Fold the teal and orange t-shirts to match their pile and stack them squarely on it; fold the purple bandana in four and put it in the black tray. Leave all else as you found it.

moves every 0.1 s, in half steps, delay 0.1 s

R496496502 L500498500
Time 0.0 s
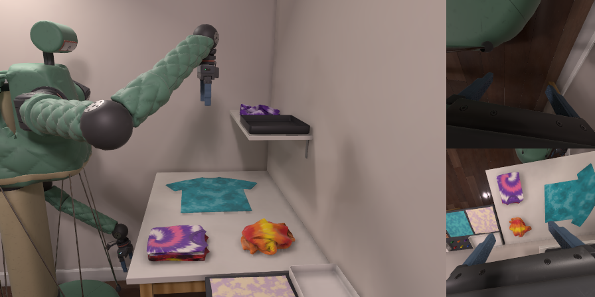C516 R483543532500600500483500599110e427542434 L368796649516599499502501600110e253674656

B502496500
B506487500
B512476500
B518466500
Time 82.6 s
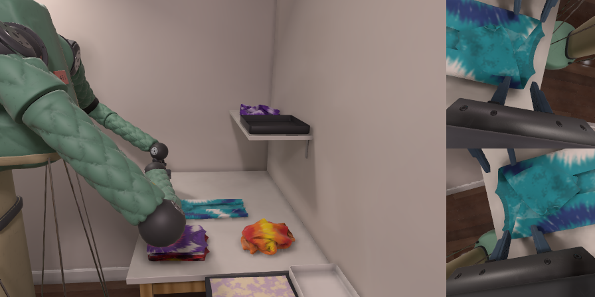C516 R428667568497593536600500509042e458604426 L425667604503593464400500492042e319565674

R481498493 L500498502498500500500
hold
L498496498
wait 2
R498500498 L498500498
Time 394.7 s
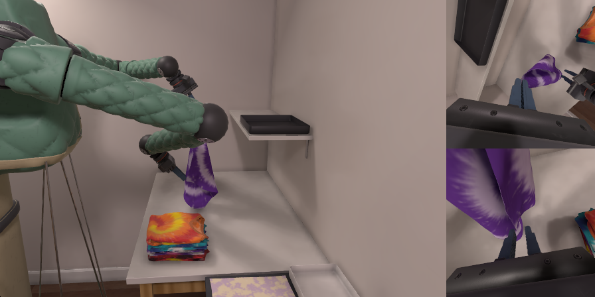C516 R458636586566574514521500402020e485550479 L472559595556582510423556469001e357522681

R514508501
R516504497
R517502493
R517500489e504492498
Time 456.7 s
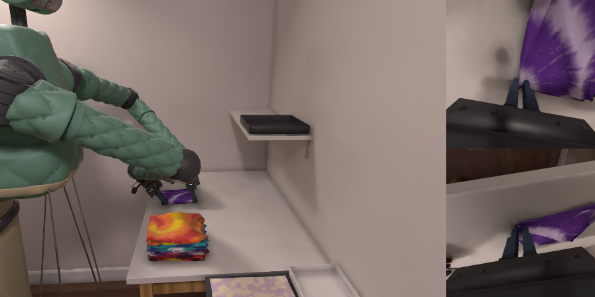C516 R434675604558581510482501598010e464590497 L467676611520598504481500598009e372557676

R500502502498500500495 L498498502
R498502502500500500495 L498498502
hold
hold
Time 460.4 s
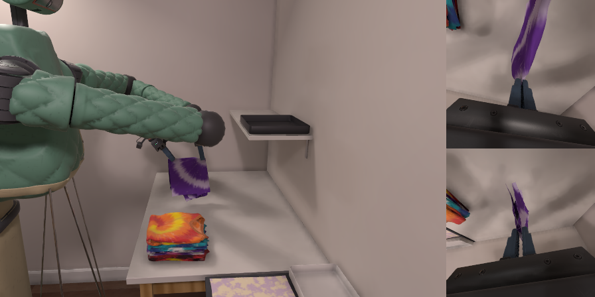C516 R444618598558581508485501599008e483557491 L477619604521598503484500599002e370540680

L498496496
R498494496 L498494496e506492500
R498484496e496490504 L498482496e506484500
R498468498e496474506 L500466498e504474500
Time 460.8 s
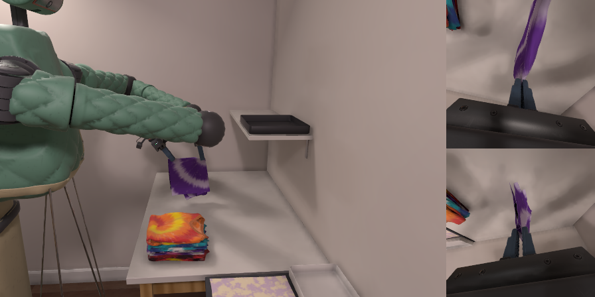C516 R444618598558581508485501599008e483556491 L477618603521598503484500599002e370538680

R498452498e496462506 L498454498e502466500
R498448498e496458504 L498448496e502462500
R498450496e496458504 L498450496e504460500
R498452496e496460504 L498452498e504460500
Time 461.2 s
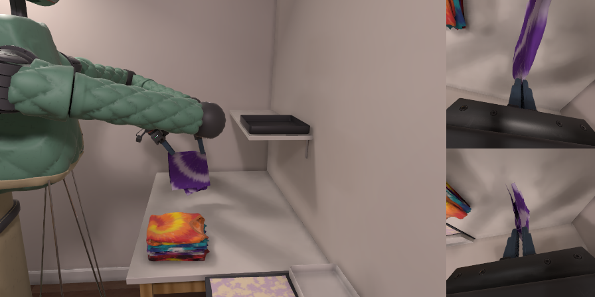C516 R444608598558581508485501599008e483546491 L477609603521598503484500599002e370530680

R498456498e496462504 L500456498e504460500
R498458498e496462506 L498458496e504462500
R498462498e496466506 L498460496e504466500
R498464496e496470504 L498462498e502470500
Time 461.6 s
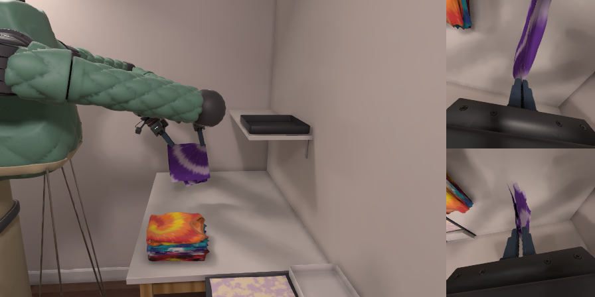C516 R444599598558581508485501599008e483538492 L477600603521598503484500599002e370521680

R498470496e494472504 L498470498e504470498
R498482496e494482504 L498482498e506478498
hold
hold
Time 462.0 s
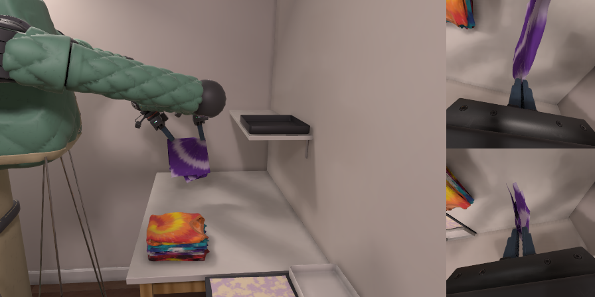C516 R443594598558581508485501599008e483533491 L477595604520598503484500599002e370516680

hold
hold
L498496496
hold
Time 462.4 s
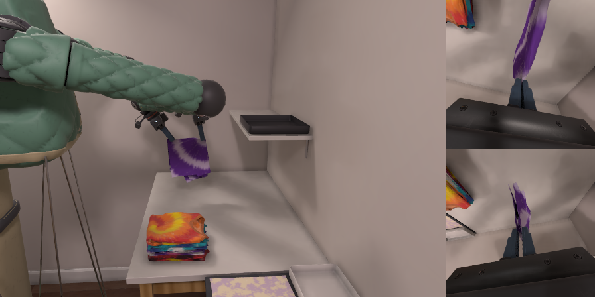C516 R444595598558581508485501599008e483533491 L477595604520598503484500599002e370516680

hold
R498496498
hold
hold
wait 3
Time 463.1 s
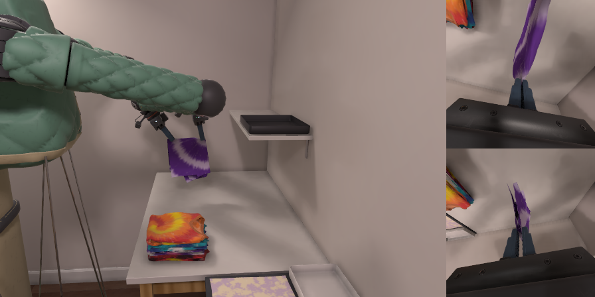C516 R444594598558581508485501599008e483533491 L477595604521598503484500599002e370516680

R498488496e499486508 L498488496
R500478496500502498500e501468512 L500476496500502498500
R500466496e503448516 L500466494
R500460494500500496500e505454510 L500458494502500498500
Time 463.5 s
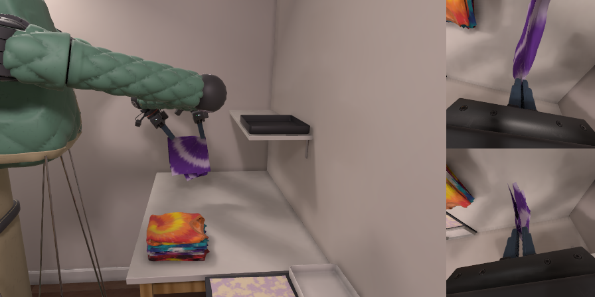C516 R444591598559580508485501599008e484526493 L477591603521598503485501599002e370515680

R501448492e504462506 L502446494502500496500
R503440492502500496500e506468500 L505438492502500496500
R508436493502500494500e506454502 L507434491502500496500
R510438493e506422506 L509434491502500494500
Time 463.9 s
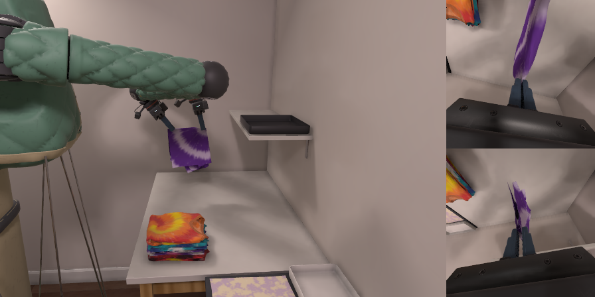C516 R445579597562578509485501599008e486516493 L479579602524597504485500599002e370511680

R507442491500500496500e503424508 L507438491
R507440491502500494500e504452498 L509436491500500496500
R510440493502500494500e504464494 L511436491502500494500e506488502
R511446491500500496500e500444500 L511438491502500494500e508500499
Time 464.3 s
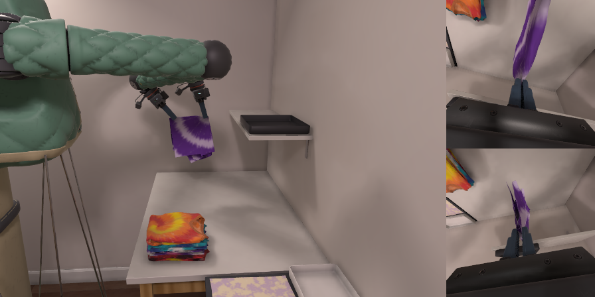C516 R448567596565576509485501599008e487502492 L481566601528596504485500599002e370508680

R511446491500500496500e498426500 L511440491502500496500e508496501
R513440493502502494500e498434498 L513436493502500496500
R513444491502502494500 L513438491500500496500
R515446491500500496500 L513440491500500494500
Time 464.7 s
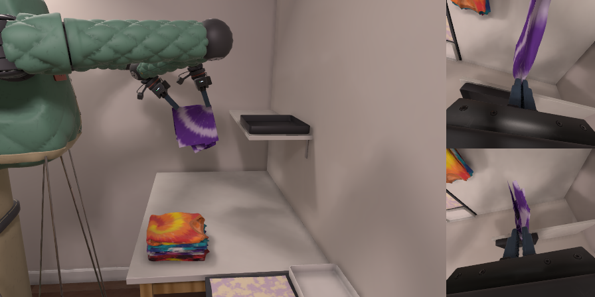C516 R451555595568573509485501599008e487489491 L484553600531595505485500599002e373506680

R517446491502500494500e497446492 L513438491502500494500
R517446491501500490500e490422497 L515438491501500492500
R519442490501500488500e488428497 L517436491503500490500
R523438492503500488500 L517436491503500488500
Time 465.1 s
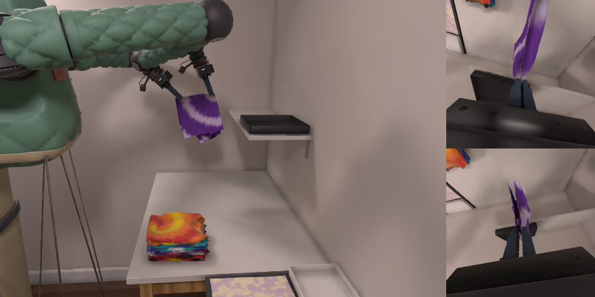C516 R455544594572569510485501599008e486474488 L488541599537593506485500599002e376503679

R529436492503500488500 L523432490503500488500
R533438489501500486500 L527434490501500488500
R537442489501500486500 L529436490501500488500
R539442491503500486500 L529436492503500488500
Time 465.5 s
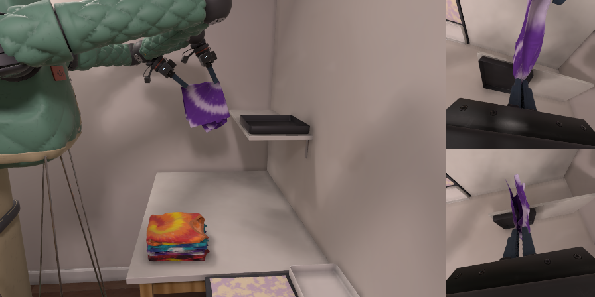C516 R463531592578561511485501599008e485463484 L494527598545589507485500599002e380500678

R539446491503500486500 L529438492503500488500
R539454491503500486500 L529438490503500486500e523488492
R539464491503500486500 L529442490501500486500e521486492
R539472491503500486500 L531446490501500488500
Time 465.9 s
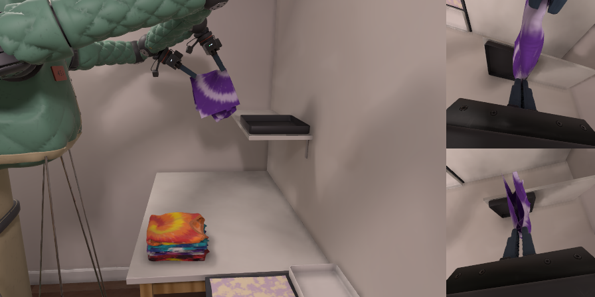C516 R472522591584552512485500599008e485456479 L501514596553584508485500599002e385497677

R542480493503500484500e501496492 L533450489503500488500
R544488493503500482500 L533456489503500486500
R548492492503500482500 L535458491503500482500
R550492492504500480500 L537460491502500480500
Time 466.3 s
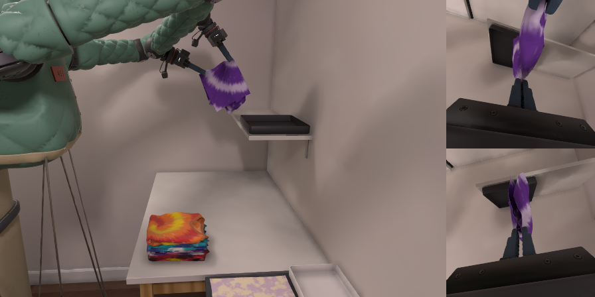C516 R483519590590541513485500599008e485453476 L509505595562578510485500599002e390495675

R550490492504500480500 L541460489504500478500
R549490490504500480500 L541462489504500478500e523500490
R550492492504500480500e489480509 L541464489504500476500e519500492
R548492494502500480500e477466520 L541466489504500476500
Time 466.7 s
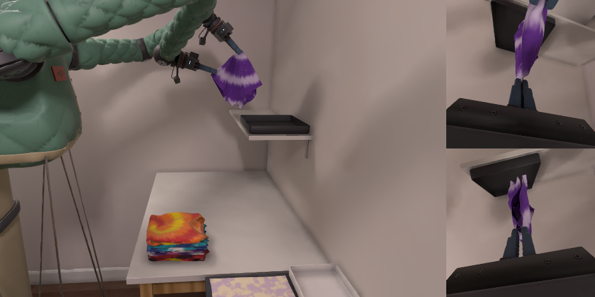C516 R495518589595526514485499599008e483448475 L519497594574566512484499599002e395494674

R542490495502500480500e481478519 L535472489504500478500
R540490495502500480500e491496515 L529476492504500478500
R538492497504500480500 L523482492504500478500
R534496497504500480500 L517488491502500478500
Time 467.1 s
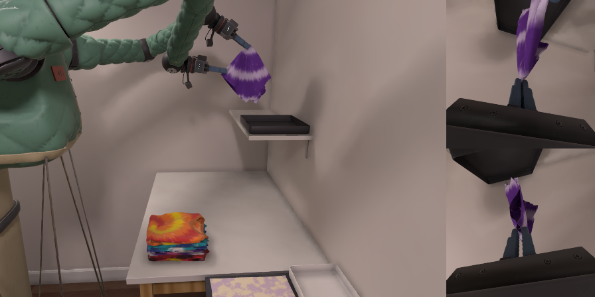C516 R504517589598511515485500599008e480443477 L526493592584553514484499599002e397496673

R530502498504500480500 L513492491502500476500
R528504498502500480500 L510492493504500476500
R524508498502500480500 L508492495504500478500
R522510498504500480500 L506494494504500478500
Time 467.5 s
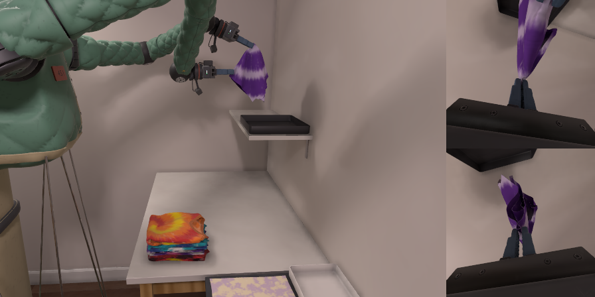C516 R511519589599495515485500599008e479445481 L529492592591538515484499599002e397499673

R518512497505500482500 L504494496505500482500
R514510497503500486500 L502496496503500484500
R508506497501500490500 L500496496501500488500
R504504498501500492500 L498498494501500490500
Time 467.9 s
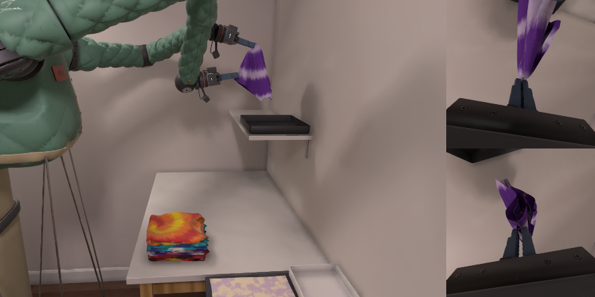C516 R515521590598484515485499599008e478448485 L530492592595526516484499599002e396503673

L498496494
hold
hold
hold
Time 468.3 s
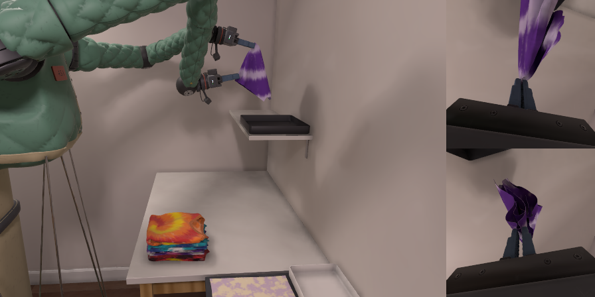C516 R515522590597482515485499599008e478448486 L530492591596524516484500599002e396503673

hold
hold
R498496496
hold
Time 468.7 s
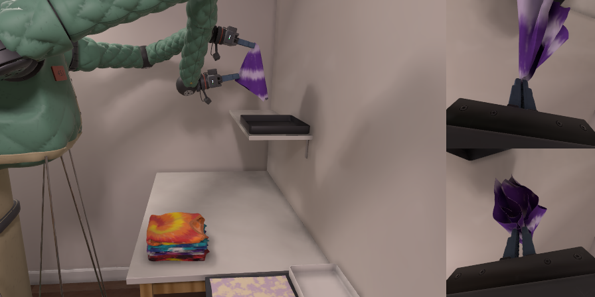C516 R515522590597482515485499599008e478448486 L530492591596524516484500599002e395503673

L496496494
hold
hold
hold
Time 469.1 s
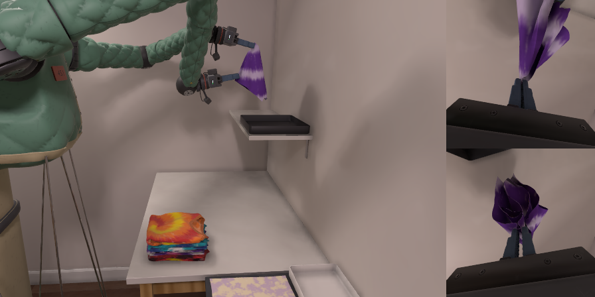C516 R515522589597482515485499599008e478448486 L530492591596524516484500599002e396503673

hold
hold
hold
hold
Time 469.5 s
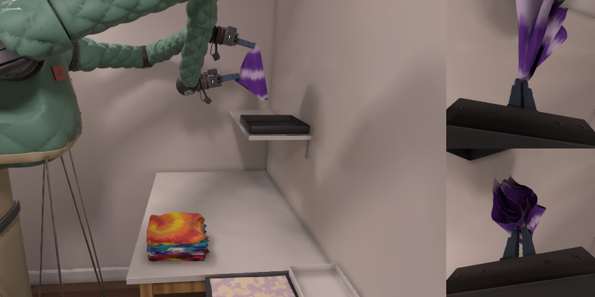C516 R515522589597482515485499599008e478448486 L530492591596524516484500599002e396503673

hold
hold
hold
hold
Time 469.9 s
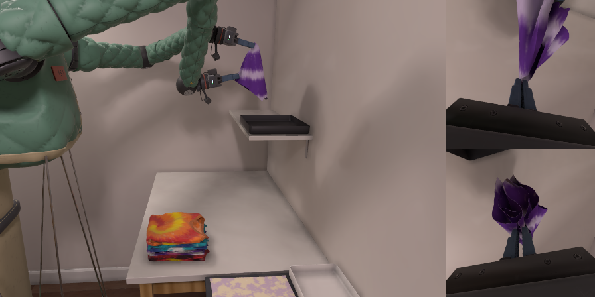C516 R515522589597482515485499599008e478448486 L530492591596524516484500599002e396503673

hold
hold
hold
hold
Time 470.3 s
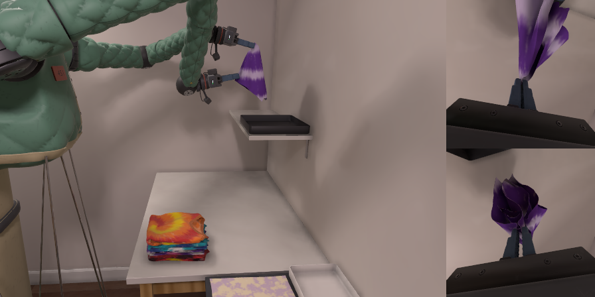C516 R515522589597482515485499599008e478448486 L530492591596524516484500599002e396503673

hold
hold
hold
R498496496500500500514
hold
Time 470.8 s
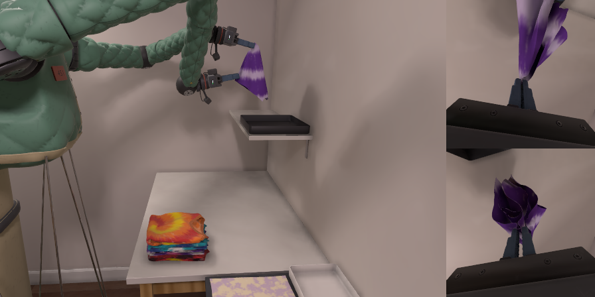C516 R515522589597482515485499599008e478448486 L530492591596524516484500599002e396503673

hold
hold
hold
hold
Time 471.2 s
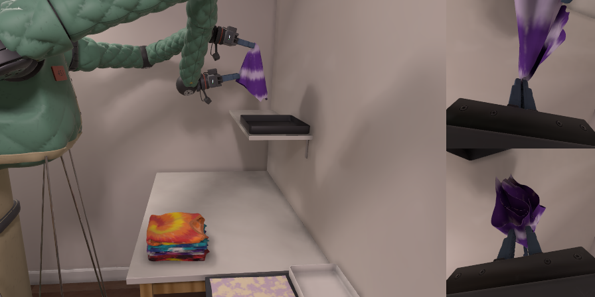C516 R515522589597482515485499599022e478448486 L530492591596524516484500599002e396503673

hold
R487498493
R477500490
R465502487
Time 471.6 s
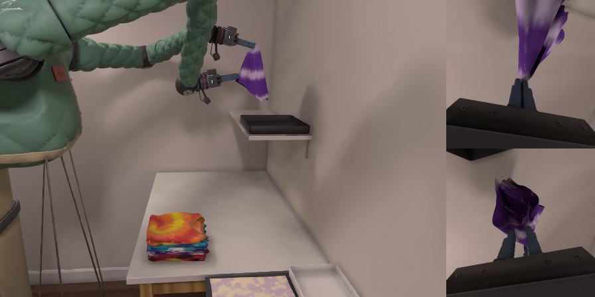C516 R513522589597483515485499599022e478448486 L530492591596524516484500599002e396503673

R457504483
R456506481502500502500
R462506479502502506500
R472510478505502512500e504508500
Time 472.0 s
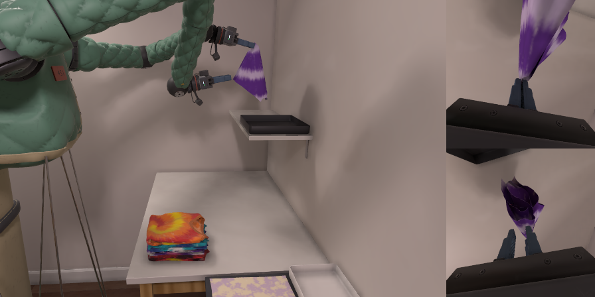C516 R505524585598484515485498599022e478448486 L530492591596524516484500599002e396503673

R480512477509500515500e498498500 L500496496
R484512479512500519500e505504492 Le498498500
R484512479512500519500
R486512477512502519500
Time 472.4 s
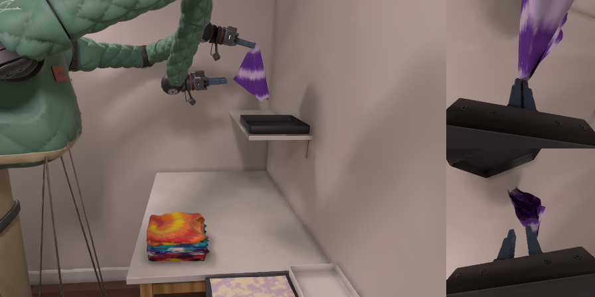C516 R501527582599496514486489598022e479446483 L530492591596524516484500599002e395502674

R490512477510502519500e513508483
R490512477510500519500e501490488
R490510479512500519500e507496481
R488512479512500521500 L492496497498498502500
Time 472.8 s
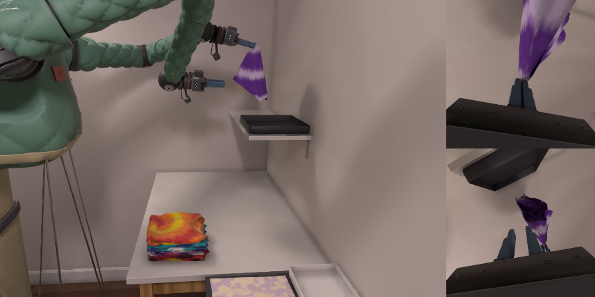C516 R499530577599510514489479597022e480445478 L530492591596524516484500599002e395502674

R490512477512500521500 L488496497492496503500
R494512474510500519500 L482500497486492505500
R494512476510502519500 L476502500483486507500
R494512478512502519500 L472498500481484508500
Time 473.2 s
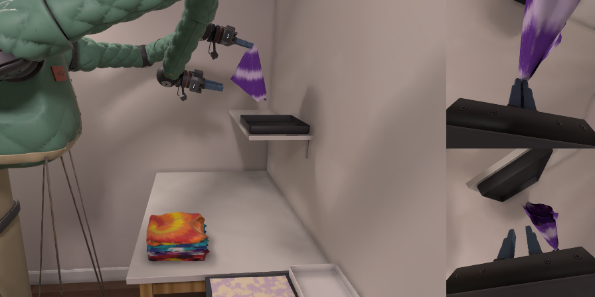C516 R498533573596524514493470595022e486448469 L527493592594529519477508597002e395502674

R492514479512500519500 L470498500479486508500
R492512481510500519500 L470500502479486508500
R490514481510500519500 L470500500479486508500
R490514481512500519500 L472500500479486508500
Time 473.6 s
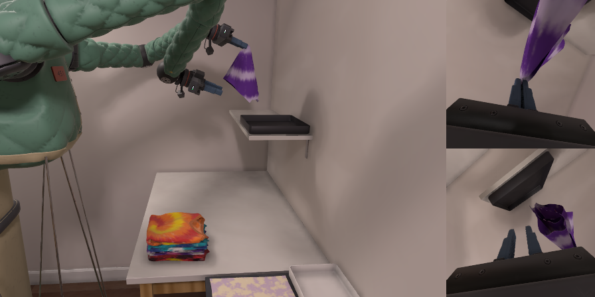C516 R497537569592536516498462593022e490453460 L521493593589538524466522592002e395502674

R492514481512500519500 L472502500479484508500
R492516481510500519500 L472502500479484508500
R490516481510500519500 L472502498479486508500e498496500
R489518483512500519500 L472500498479486508500
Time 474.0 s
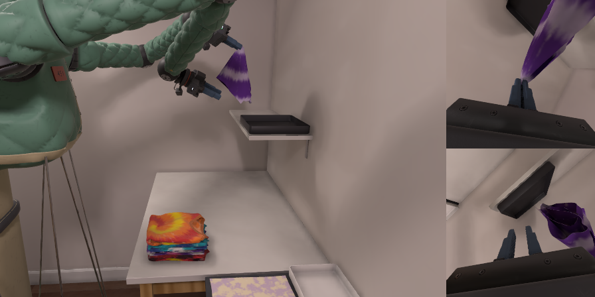C516 R496541565585548520505455589022e494458451 L515494593584547526455534583002e395502674

R489518483512500519500 L470500498479484508500
R491518483510500519500 L472504500481484508500
R491518483510500519500 L472502500481486508500
R491520483512500519500 L472502498479486508500
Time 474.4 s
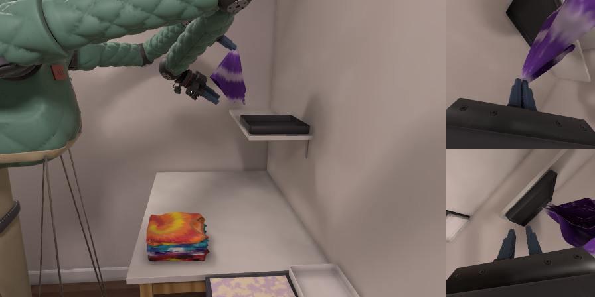C516 R494546562578558524512450586022e498464443 L509496594578556527444543571002e394501674

R491520485512500519500 L472502498479486508500
R491520485510500519500 L472504498479486508500
R491522485512502521500 L472504498479486508500
R489522485512502519500 L472506498479486508500
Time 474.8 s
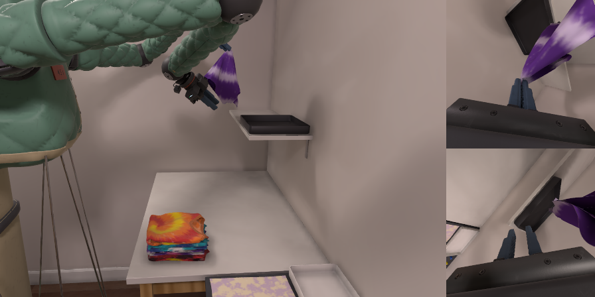C516 R492551559568567528521445581022e500472434 L504497594572564525435551557002e392502675

R489522485510500519500 L472510498479484508500
R491522485510500519500 L472510498479484508500
R491524485512500519500 L472512496479486510500
R491524485512500519500 L472512496479486510500
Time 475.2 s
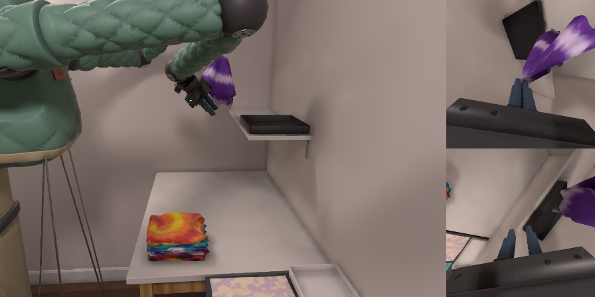C516 R491557556558574533529443577022e502480425 L498500595565572522426554540002e390503675

R491524485512500521500e506568453 L472512496479486508500e488504507
R491524485512500519500e505572456 L472512496479486508500e486504505
R491524485512500519500 L472514496479486508500e482506505
R491524487510500519500 L472514496479486508500e484508503
